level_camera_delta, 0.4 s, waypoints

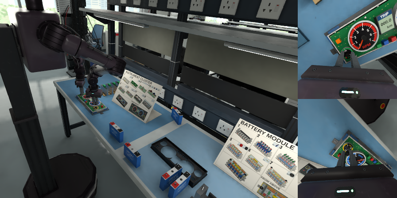R -347 686 1122, 1 99 14, -100 0 8, 12. L -522 715 1327, 0 100 0, 12 0 -99, 20. Base. Camera 764, 4 48 88, 100 -9 0

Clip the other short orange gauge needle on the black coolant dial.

R500500501500500500488 L501499500500499500507 B500500500
